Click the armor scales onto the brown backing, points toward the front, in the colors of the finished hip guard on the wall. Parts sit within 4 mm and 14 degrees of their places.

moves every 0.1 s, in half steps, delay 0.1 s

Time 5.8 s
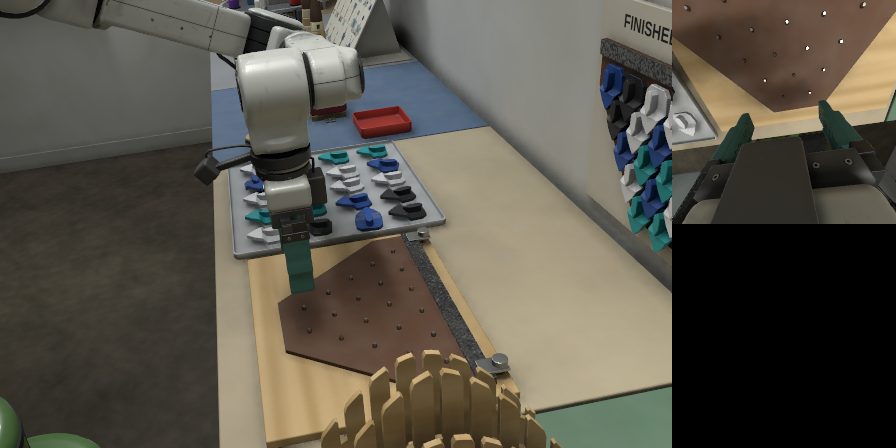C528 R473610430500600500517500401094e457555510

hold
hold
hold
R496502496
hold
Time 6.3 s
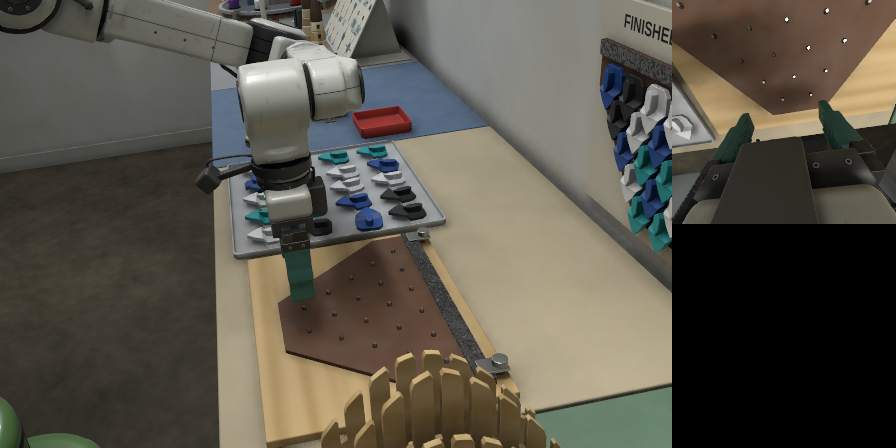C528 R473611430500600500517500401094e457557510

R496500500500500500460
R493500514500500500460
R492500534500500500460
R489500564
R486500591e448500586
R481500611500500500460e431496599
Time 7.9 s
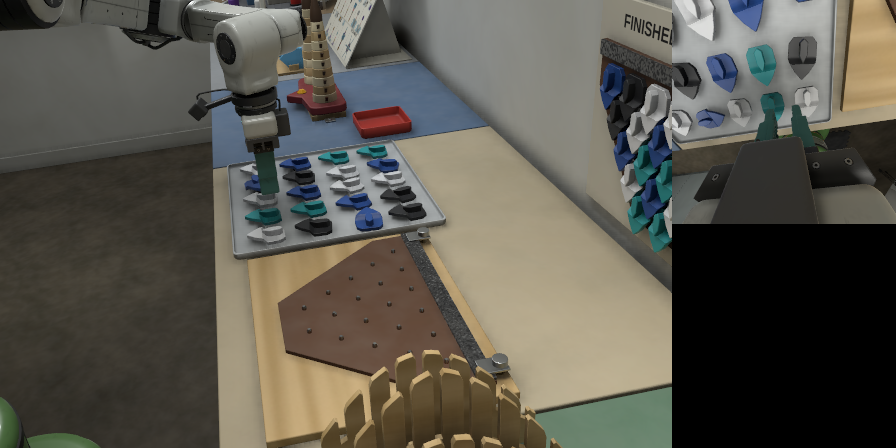C528 R457611499501600499517499401023e395546562

hold
R498500500
hold
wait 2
R496500498
hold
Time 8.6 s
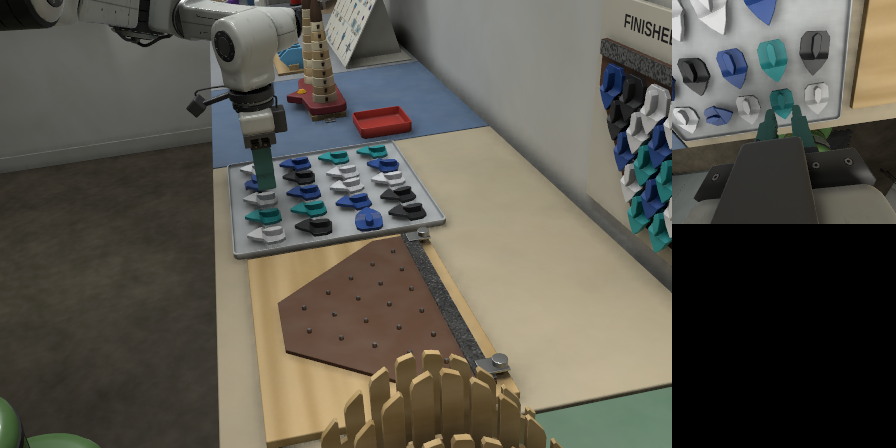C528 R457611501500600500517500401023e394546562

R496500498
hold
hold
R498516502e541510488
R500532506e537520486
R500550508
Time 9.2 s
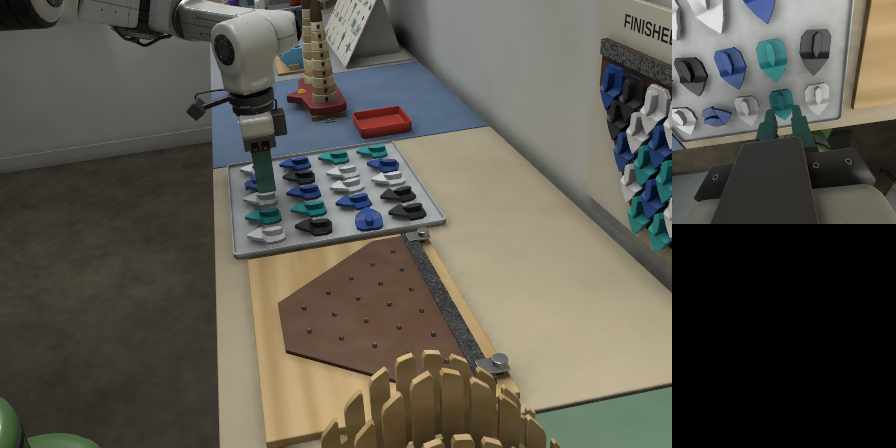C528 R457614501500600500517500401023e394546562

R500558506500502500500
R498550502
R496532500502500500477
R498518500
R498510498
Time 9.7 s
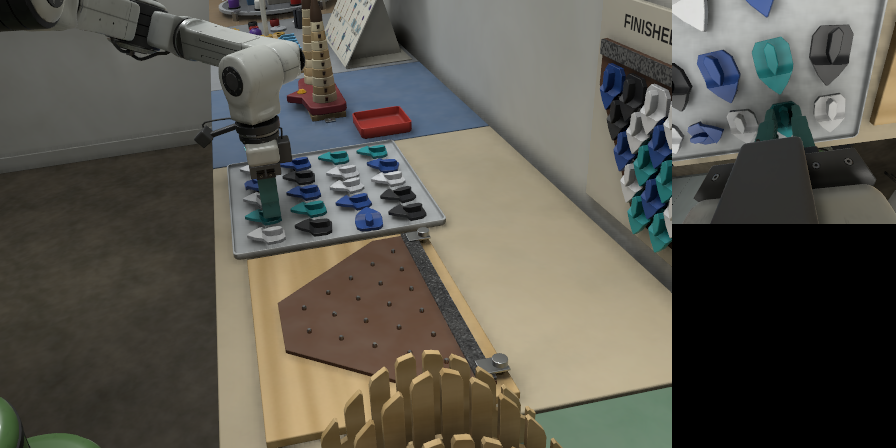C528 R457625502500600500516500401023e393552560

R498504500
hold
R498500500
hold
hold
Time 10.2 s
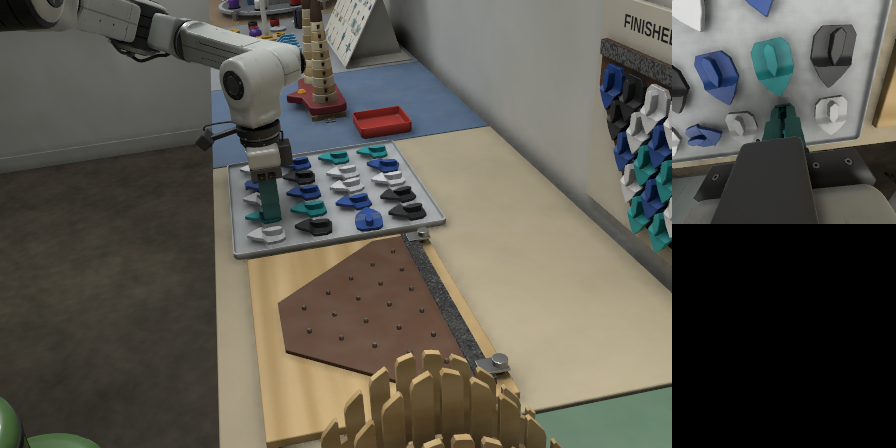C528 R457626502500600500516500401008e393552560

hold
hold
R498484500
R498468496
R503452474
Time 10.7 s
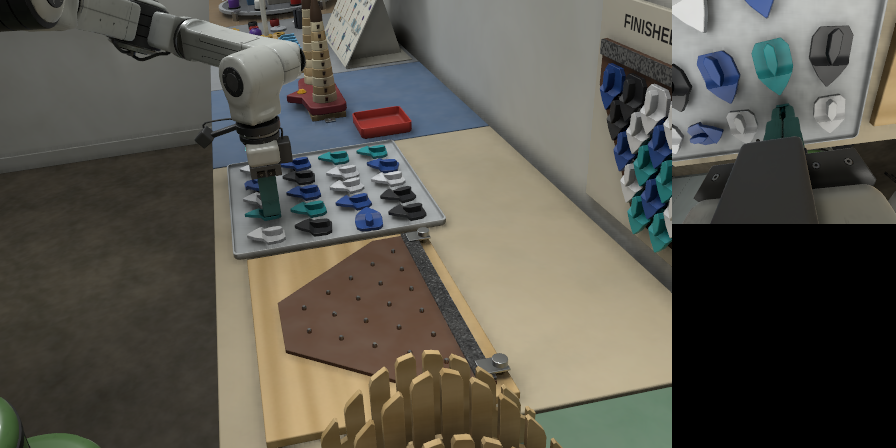C528 R457622502500600500516500401006e393551561

R508446446
R516454415e620512463
R519468393e639522444
R521482381e641530428
R522488379e632532418
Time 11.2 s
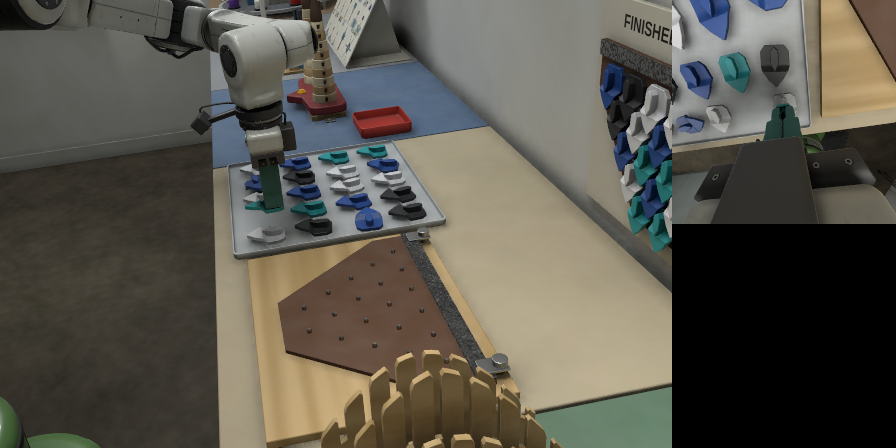C528 R462612479500600500516500401006e418552552

R522492377e624530406
R522496377e611530399
R522500377e599526392
R522502377e585520394
R520504377e575516389
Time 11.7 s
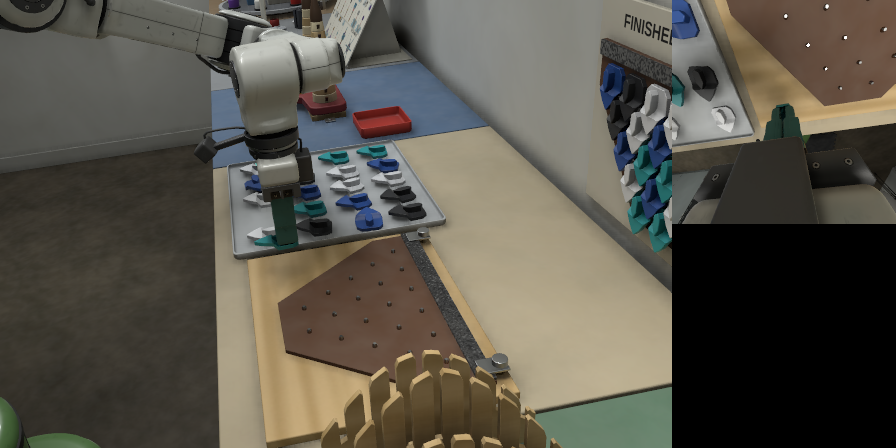C528 R469611448500600501517501401006e447557527

R520506379498502500500e561514393
R519510387e549512400
R517512401
R509512426
R506508452
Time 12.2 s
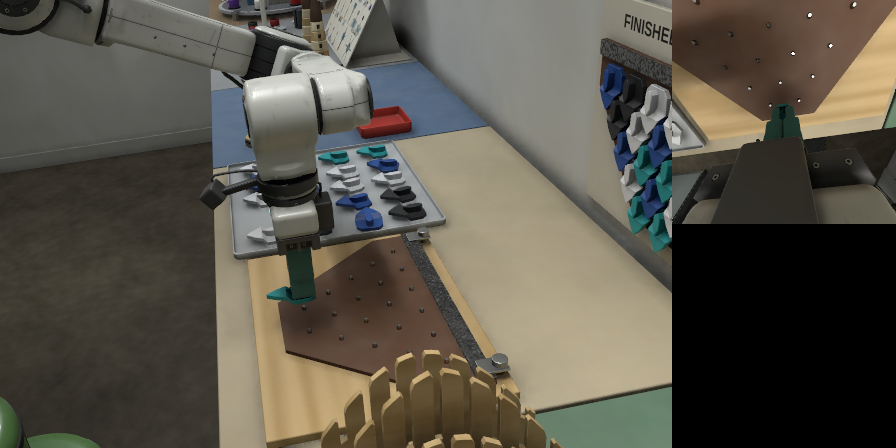C528 R475614421500600500516500401006e460559501

R501506476
hold
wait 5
R494498498
hold
hold
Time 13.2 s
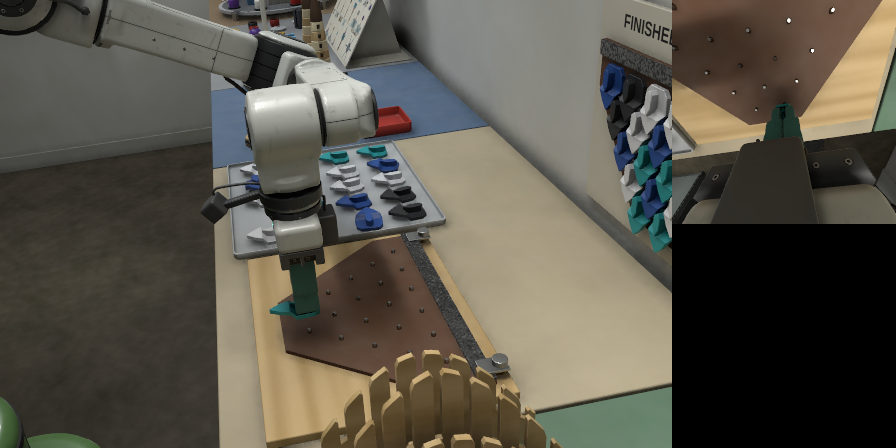C528 R475614418500600500516500401006e461560499

hold
R496516496
R496532496
R496534496
R496526496
R496522498
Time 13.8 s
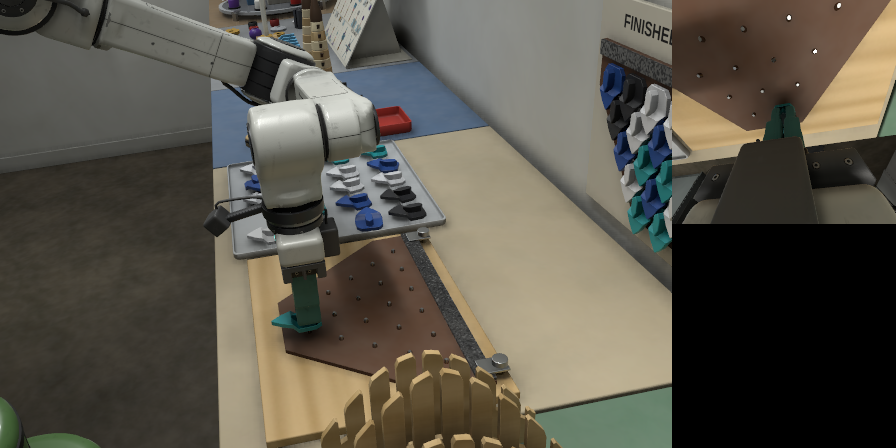C528 R475620418500600500516500401008e459563499

R496522498e494510500
R496522496
R496522498
R496510498
R496498498
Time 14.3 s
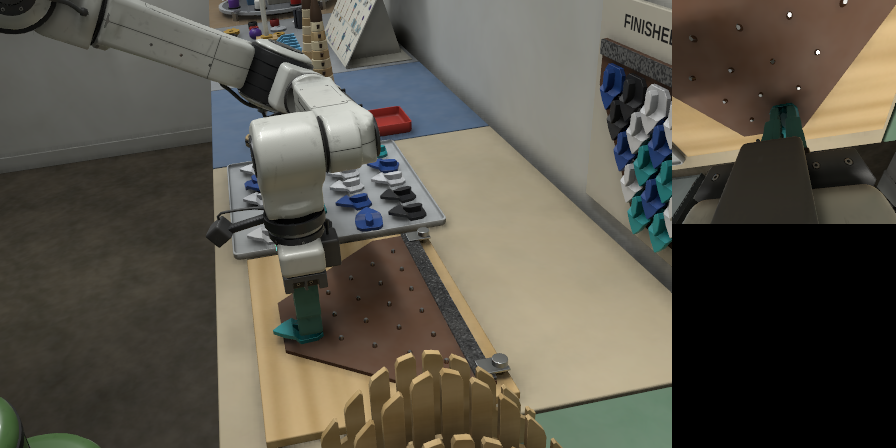C528 R475622418500600499516499401010e459563499

R496496496
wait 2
R496496498500500500512
hold
R496498498
hold
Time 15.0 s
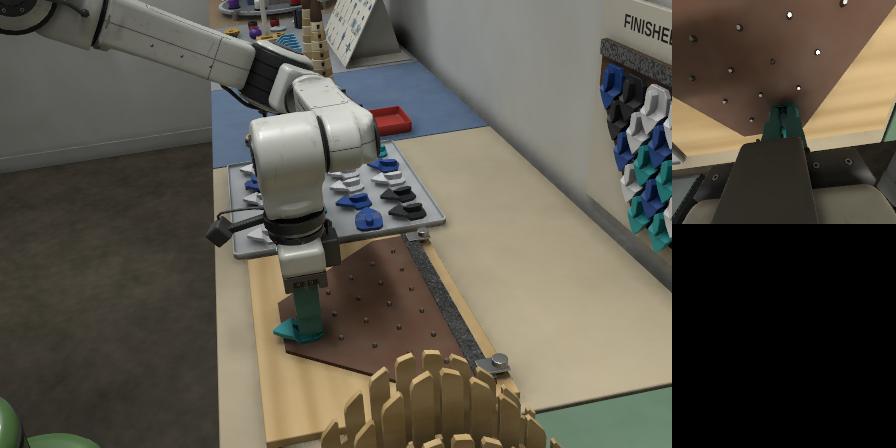C528 R475622418500600500516500401011e459563499

hold
hold
hold
hold
R496482500
R495466512
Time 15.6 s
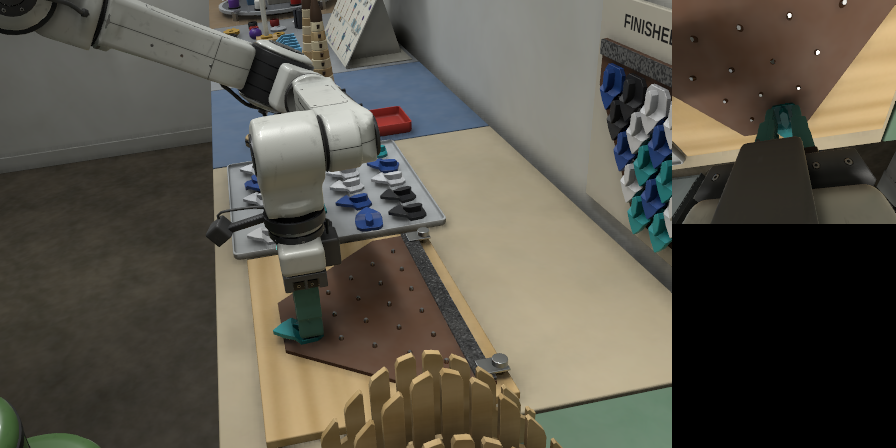C528 R475622418500600500516500401023e459562499

R498464550e490486550
R498472590e472488585
R499480616e455492606
R496488626e441494609
R498492630e433492605
